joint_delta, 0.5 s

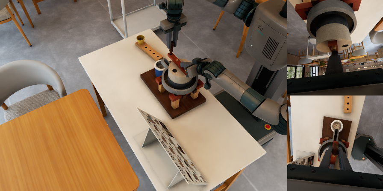R joints 117 40 -94 98 -68 100 -32, 582 -227 344, 0 0 -100, -100 -2 0, 23. L joints 93 28 -83 104 -71 44 -18, 580 -119 292, 1 -82 -57, 100 1 1, 0. Torso joints 619. Base. Camera 1174 585 1258, -27 -53 -81, -87 49 -4

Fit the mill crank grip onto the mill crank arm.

R498501500500499498503478 L500498497498499502501500 B500500500
